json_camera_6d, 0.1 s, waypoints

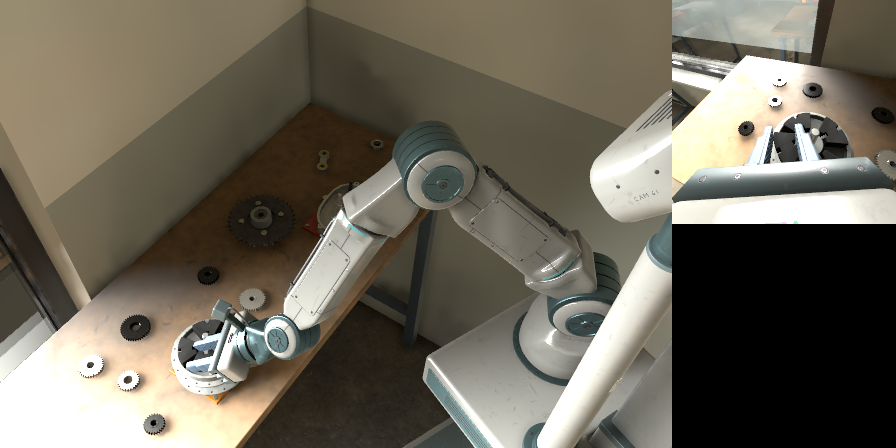R -242 232 1170, -78 28 57, 19 -75 63, 30. Camera 1150, 0 -65 -76
{"arm": {"position": [-0.242, 0.232, 1.170], "rotation": [-0.600, -0.596, -0.534, 0.190, -0.754, 0.628], "gripper": 0.030}}

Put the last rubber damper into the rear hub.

{"arm": {"position": [-0.240, 0.236, 1.177], "rotation": [-0.597, -0.601, -0.531, 0.195, -0.751, 0.631], "gripper": 0.026}}
